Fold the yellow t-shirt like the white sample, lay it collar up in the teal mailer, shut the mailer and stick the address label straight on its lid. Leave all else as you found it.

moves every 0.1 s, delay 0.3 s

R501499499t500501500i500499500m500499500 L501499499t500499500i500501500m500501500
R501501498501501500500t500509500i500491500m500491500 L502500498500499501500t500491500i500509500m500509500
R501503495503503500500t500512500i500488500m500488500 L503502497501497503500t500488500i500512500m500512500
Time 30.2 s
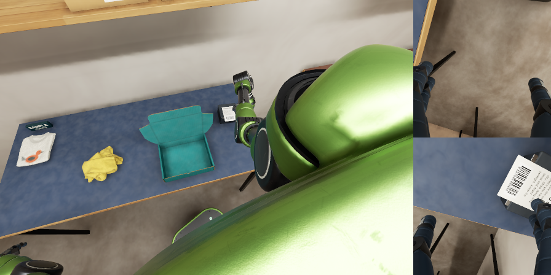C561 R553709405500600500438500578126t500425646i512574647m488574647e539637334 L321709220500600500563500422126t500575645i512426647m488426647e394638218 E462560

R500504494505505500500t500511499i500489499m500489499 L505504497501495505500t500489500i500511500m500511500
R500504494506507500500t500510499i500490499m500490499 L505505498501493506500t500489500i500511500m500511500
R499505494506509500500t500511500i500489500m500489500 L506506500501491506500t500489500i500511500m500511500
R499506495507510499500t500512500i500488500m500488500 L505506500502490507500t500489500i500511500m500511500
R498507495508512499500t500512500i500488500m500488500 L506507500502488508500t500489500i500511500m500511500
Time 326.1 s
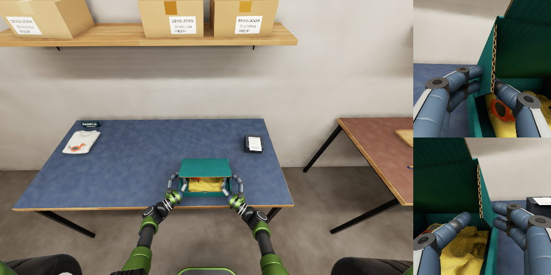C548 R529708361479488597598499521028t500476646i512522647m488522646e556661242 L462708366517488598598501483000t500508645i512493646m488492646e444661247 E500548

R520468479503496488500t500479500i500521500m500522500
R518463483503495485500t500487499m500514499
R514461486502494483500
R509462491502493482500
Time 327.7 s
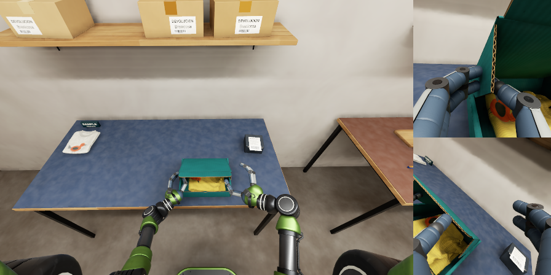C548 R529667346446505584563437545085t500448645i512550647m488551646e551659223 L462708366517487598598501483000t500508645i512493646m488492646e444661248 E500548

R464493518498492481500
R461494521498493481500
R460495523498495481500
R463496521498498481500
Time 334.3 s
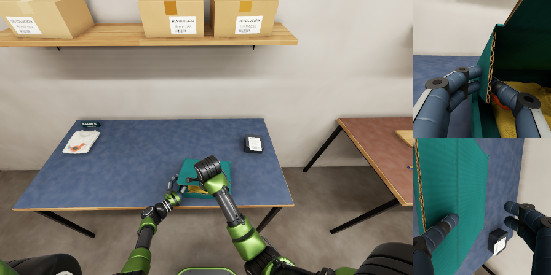C548 R495681355488571570489429570062t500459645i512538647m488539646e544659260 L462712365520496598598502480000t500508645i512492647m488492646e445661246 E500548

R501499499
R501499499
hold
Lt500495498i500504499m500506498
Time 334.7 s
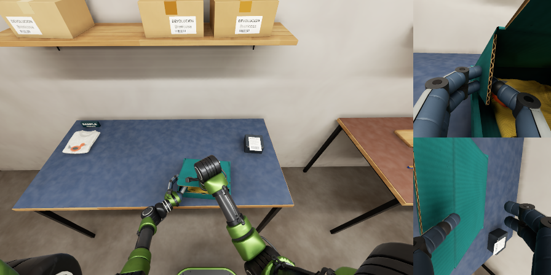C548 R495681355488571570489429570060t500461645i512538647m488539646e544659261 L462713365520498598598502480000t500508645i512492647m488492646e445661246 E500548

Lt500498499i500501499m500502499
Lt500501500i500499500m500499500
Lt500502500i500498500m500498500
Lt500503500i500497500m500497500
Lt500504500i500496500m500496500
Lt500512500i500489500m500489500
Lt500511500i500489500
Li500492500
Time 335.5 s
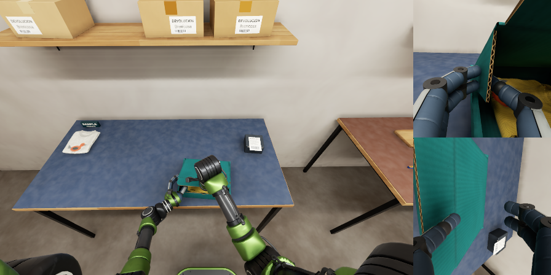C548 R495681355488571570489429570060t500461645i512538647m488539646e544659260 L462713365520499598598502480004t500510645i512490647m488489647e445661246 E500548

hold
L500499498
L500499494t500501500
L499499489
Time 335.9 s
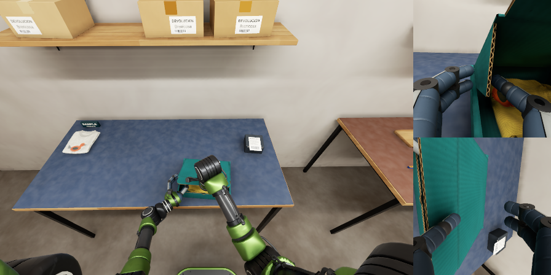C548 R495681355488571570489429570060t500461645i512538647m488539646e544659260 L462713365520499598598502480025t500522645i512479647m488480647e445661246 E500548

R500499498500501500500 L499499483
R499499497 L498499479
R499499497 L498498475
R499499497500501500500 L496498472
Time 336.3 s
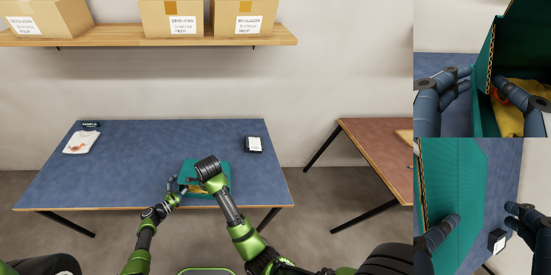C548 R495681355488571570489429570060t500461645i512538647m488539646e544659260 L462713363520499598598502480027t500523645i512478647m488478647e445661244 E500548

R499499496500502500500 L492495470
R498499495 L485493472
R498499495500502500500 L476490479
Rt500499501 L468488487
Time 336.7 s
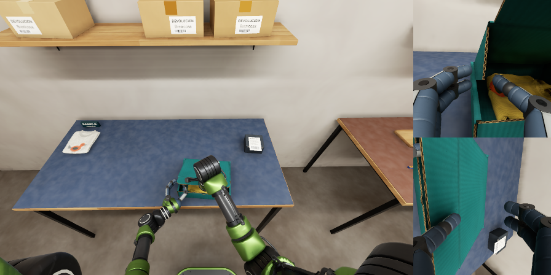C548 R495681355489571570490429570060t500461645i512538647m488539646e544659260 L461713355520499598598502480028t500523645i512478647m488478647e446661236 E500548

R499500497500502500500 L463487494
R499500498 L463487498
Rt500498500 L474490500
hold
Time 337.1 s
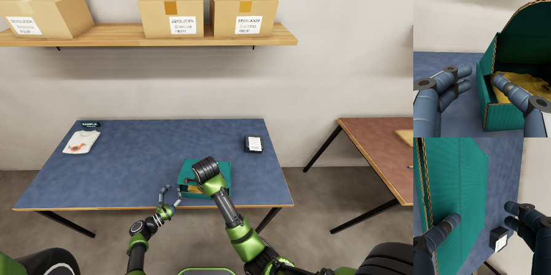C548 R494681354491571570491429570060t500462645i512538647m488539646e544659260 L454710347520499598598502480028t500523645i512478647m488478647e449661230 E500548

R500499498
hold
Rt500499499
hold
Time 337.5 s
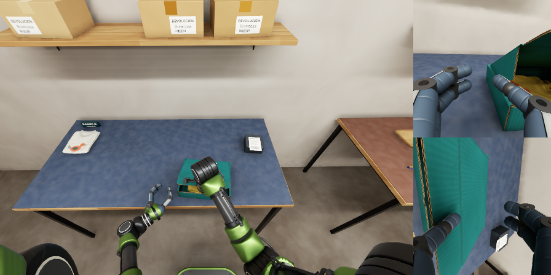C548 R494681353492571570492429570060t500461646i512538647m488539646e544659260 L444707347520499598598502480028t500523645i512478647m488478647e450661231 E500548

hold
hold
L501500500
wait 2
L501499499
Rt500499501
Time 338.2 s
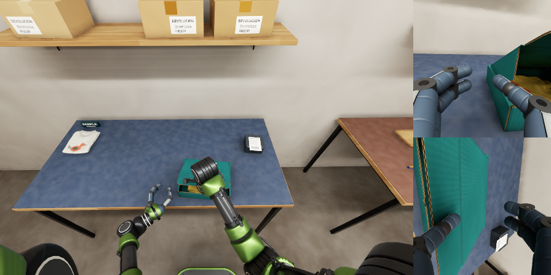C548 R494681353492571570492429570061t500461645i512538647m488539646e544659260 L444707347520499598598502480028t500523645i512478647m488478647e450661232 E500548

hold
R501502497 L497493502499499501500t500508500i500492500m500491500
R500507495 L491483506497498504500t500517500i500483500m500483500
R500512492 L488474513494498506500t500523500i500477500m500476500
R500516490 L490470520492497507500t500526500i500474500m500474500
R500518489t500500499 L494471527490497507500t500526500i500474500m500474500
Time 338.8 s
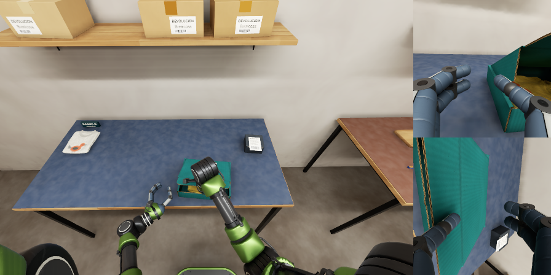C548 R494681353492571570492429570061t500460646i512538647m488539646e544659260 L443706348519499598598502481036t500527645i512474647m488474647e450661231 E500548

R500520489 L498476532489497506500i500482499m500482499
R500519490 L504483535488497505500
R500516491t500498500 L512491536488498504500
R500514493 L519497534490500502500
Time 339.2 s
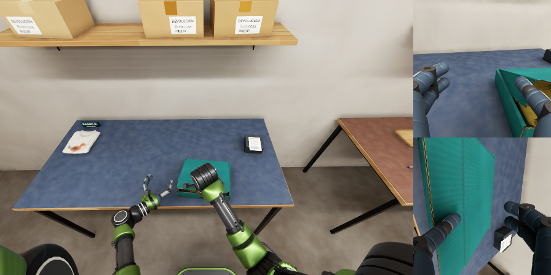C548 R494687350492571570492429570059t500462645i512538647m488539646e545660257 L440696355516511598598508483099t500559646i512443648m488443648e451661230 E500548

R500511494 L525500531492502501500
R500510495t500497501 L528501528493503501500
R500508496 L531501527493504501500
R500508496 L532502526493504501500
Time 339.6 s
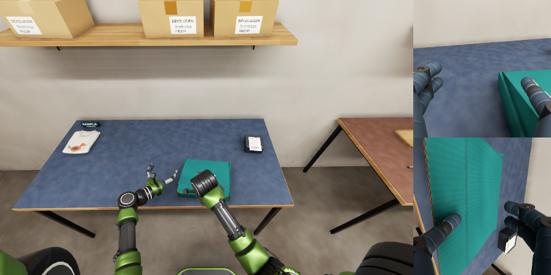C548 R493693347492571570492429570059t500462645i512538647m488539646e548660253 L444694368513525596598510484109t500564646i512438646m488437647e447661236 E500548

R501508496 L533503525493503501500
R501508496t500498500 L532503524493502501500
R501508497 L533502524493502500500
R500508497 L533503524493501500500
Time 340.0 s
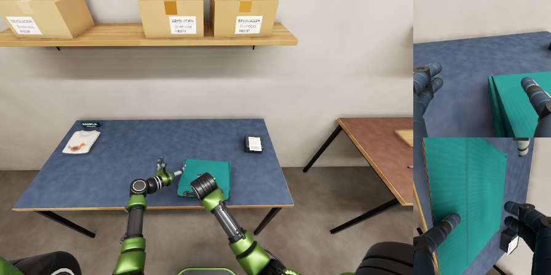C548 R493696346492571570492429570060t500461646i512538647m488539646e548661252 L455695378517534593597509479110t500564646i512437646m488437647e444661245 E500548

R500510496 L533504524492501501500
R500511496 L532507524491499501500
R500511496 L531509524490498501500
R500511496 L530513523489497501500
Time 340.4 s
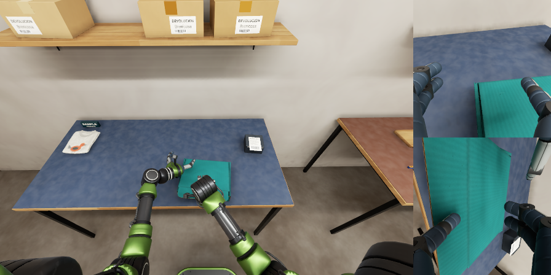C548 R493699345492571570492429570060t500461646i512538647m488539646e549661251 L466697387518542589597508476110t500564646i512437646m488437647e444660255 E500548

R500512496 L529516522488496502500
R500512497 L528518521487496502500
R501511497 L526520520487495502500
R501510497 L524520517487496502500
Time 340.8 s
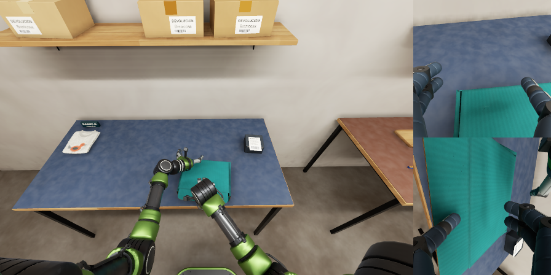C548 R493703344492571570492429570060t500461646i512538647m488539646e550661250 L476701396516553584597506478110t500564646i512437646m488437647e446658266 E500548

R501509497 L521519514488496502500
R500508498 L517517511489496502500
R500506499 L513514508490496502500
R500505499 L510511505491497502500
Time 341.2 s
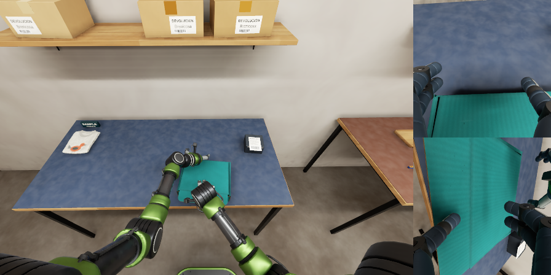C548 R493707343492571570492429570061t500461646i512538647m488539646e550661249 L485709403510566575598505483110t500564646i512437646m488437647e450653279 E500548

R500504499 L508509504493498502500
L505506502495499501500
Rt500499499
hold
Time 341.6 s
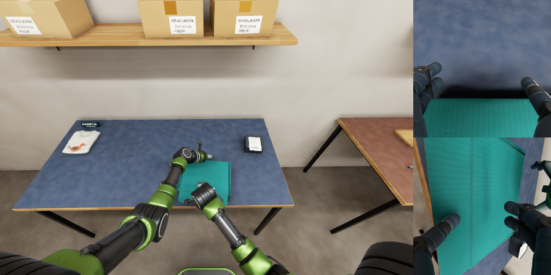C548 R493710343492571570492429570061t500460646i512538647m488539646e550661249 L490714406505574567599505487110t500564646i512437646m488437647e454647289 E500548

hold
Rt500499500
hold
Rt500500501
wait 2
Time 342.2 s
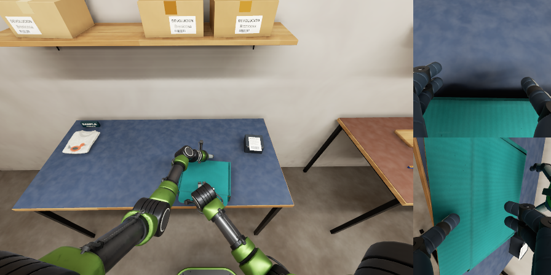C548 R493710343492571570492429570061t500460645i512538647m488539646e551661249 L491716407504577564599505487110t500564646i512437646m488437647e455645293 E500548

R500500499 L500502498
L500504498
L500506497
L501507496
L501508495500501500500
L501509495
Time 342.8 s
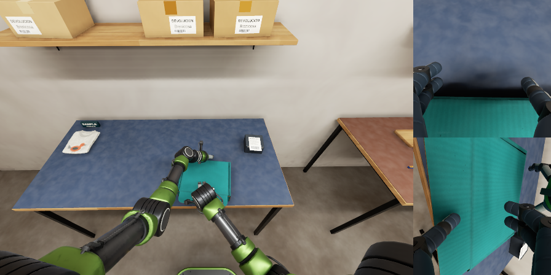C548 R493710343492571570492429570061t500461646i512538647m488539646e551661249 L491717407504577564599505487110t500564646i512437646m488437647e455645293 E500548

L501507496
L501506497
L501504497
L500501498
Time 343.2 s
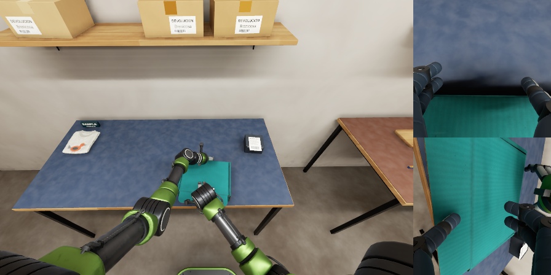C548 R493710343492571570492429570060t500461646i512538647m488539646e551661249 L491720406505577564599505486110t500564646i512437646m488437647e455645293 E500548

hold
Rt500500499
Rt500500499
Rt500498500i500502500m500502500
R499502498500501500500
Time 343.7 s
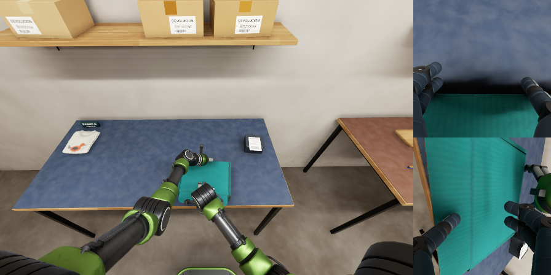C548 R493710343492571570492429570060t500461646i512538647m488539646e551661249 L491721405505577564599505486110t500564646i512437646m488437647e456644293 E500548

R498504498500502500500t500495501i500504500m500504500
R498505498t500494500i500504500
Rt500494500m500503500
R500503499t500492500i500504500m500504500
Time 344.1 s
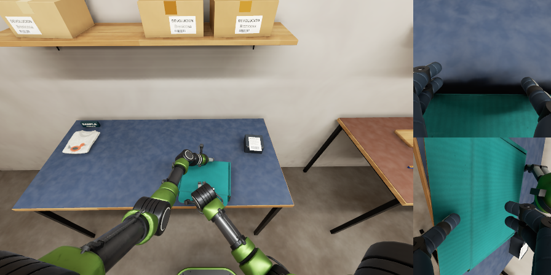C548 R493710343492571570492429570062t500460645i512539647m488540646e551661248 L491721405505577564599505486110t500564646i512437646m488437647e456645293 E500548

R500503499t500491500
R500504499t500488500i500505500m500505500
R500505499t500487500
R500507499t500486499
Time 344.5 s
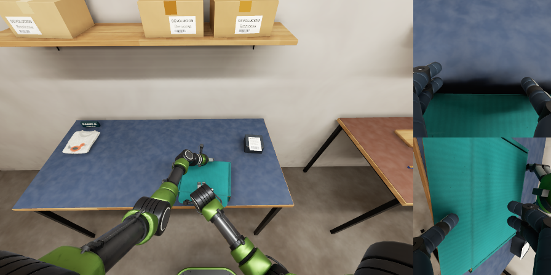C548 R493712343493571570493429570068t500458645i512543647m488543646e550661249 L491721405505577564599505486110t500564646i512437646m488437647e456644293 E500548

R500509498t500486499m500501500
R500510499t500486499 L500500499
R501511499t500486499
R501511500t500486499
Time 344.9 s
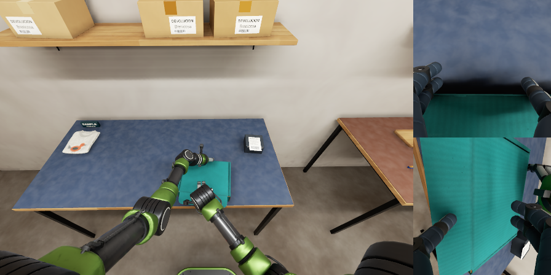C548 R492712343493571570493429570075t500455646i512548647m488548647e550661249 L491721405505577564599505486110t500564646i512437646m488437647e455644293 E500548

R502511501
R502510502501500500500
R502510503
R501509503t500496500
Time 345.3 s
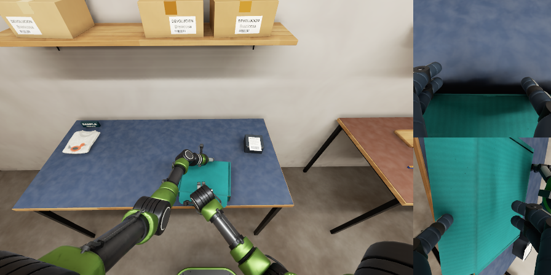C548 R492715343493571570493430571082t500449645i512548647m488548647e550661250 L491721405505577564599505486110t500564646i512437646m488437647e456644294 E500548

R501507503t500498500
R501506502t500499500 Lt500499499
Rt500501500
R501503501t500502500
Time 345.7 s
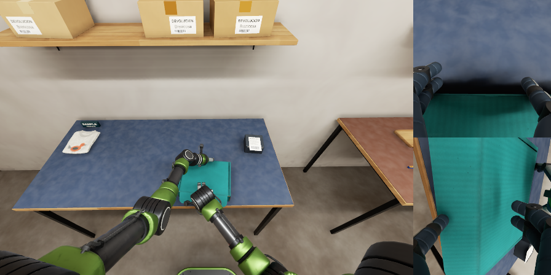C548 R492717344493571570493430571086t500444645i512548647m488548647e549661250 L491721405505577564599505486110t500564646i512437646m488437647e456644294 E500548

Rt500502501
Rt500503501 Lt500501500
Rt500503501 Lt500501501
Rt500504501
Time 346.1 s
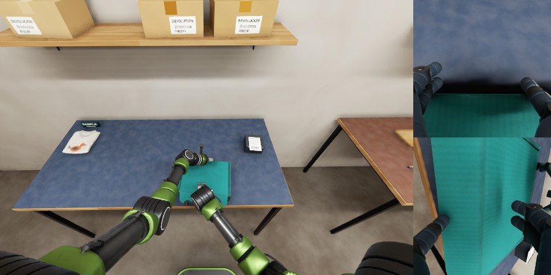C548 R493718344493572570493430571085t500446645i512548647m488548647e549661251 L491721405505577564599505486109t500563645i512437646m488437647e456644294 E500548

Rt500504501
Rt500505501 Lt500501500
hold
R501501503t500505500
